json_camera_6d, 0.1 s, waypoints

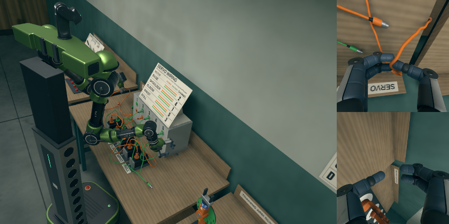R 16 241 1584, 72 39 57, 56 -81 -16, 30, tips 0 -24 129, 12 22 130, -12 23 130. L -419 -185 2283, 2 63 77, -52 -65 55, 0, tips 0 5 126, 12 -6 129, -12 -6 129. Base. Camera 1359, 11 -80 -59
{"right": {"position": [0.016, 0.241, 1.584], "rotation": [-0.406, -0.435, 0.803, 0.561, -0.813, -0.157], "gripper": 0.030, "thumb": [0.000, -0.024, 0.129], "index": [0.012, 0.022, 0.130], "middle": [-0.012, 0.023, 0.130]}, "left": {"position": [-0.419, -0.185, 2.283], "rotation": [-0.851, 0.416, -0.320, -0.525, -0.652, 0.547], "gripper": 0.000, "thumb": [0.000, 0.005, 0.126], "index": [0.012, -0.006, 0.129], "middle": [-0.012, -0.006, 0.129]}, "base": [0.000, 0.000, 0.000]}

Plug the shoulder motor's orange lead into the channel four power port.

{"right": {"position": [0.016, 0.241, 1.584], "rotation": [-0.416, -0.433, 0.800, 0.558, -0.816, -0.151], "gripper": 0.031, "thumb": [0.000, -0.024, 0.129], "index": [0.012, 0.023, 0.130], "middle": [-0.012, 0.023, 0.130]}, "left": {"position": [-0.439, -0.225, 2.274], "rotation": [-0.850, 0.417, -0.322, -0.527, -0.653, 0.544], "gripper": 0.000, "thumb": [0.000, -0.011, 0.114], "index": [0.012, 0.007, 0.120], "middle": [-0.012, 0.010, 0.119]}, "base": [-0.001, 0.000, 0.000]}
